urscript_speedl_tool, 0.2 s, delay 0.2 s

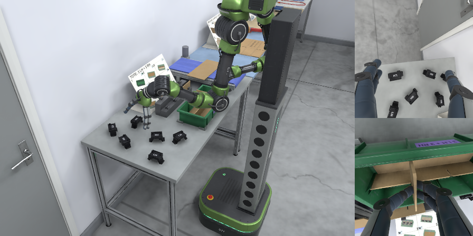R 226 1060 1758, -48 87 11, -45 -13 -89, 0, tips 0 -7 144, 12 7 146, -12 8 146. L -216 863 1209, -38 91 -18, -75 -19 63, 126, tips 0 75 145, 12 -74 147, -12 -74 147. Base. Camera 2032, -1 58 81, 100 1 0

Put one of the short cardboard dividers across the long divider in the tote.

speedl(in_tool([0.051, -0.014, 0.093, -0.02, 0.00, -0.03]), a=5) # right
rq_move(255) # right
set_thumb([0.000, 0.000, 0.000]) # right
set_index([0.000, 0.000, 0.000]) # right
set_middle([0.000, 0.000, 0.000]) # right
speedl(in_tool([0.000, 0.000, 0.000, 0.00, 0.00, 0.00]), a=5) # left
rq_move(0) # left
set_thumb([0.000, 0.000, 0.000]) # left
set_index([0.000, 0.000, 0.000]) # left
set_middle([0.000, 0.000, 0.000]) # left
set_base([0.000, 0.000, 0.00])
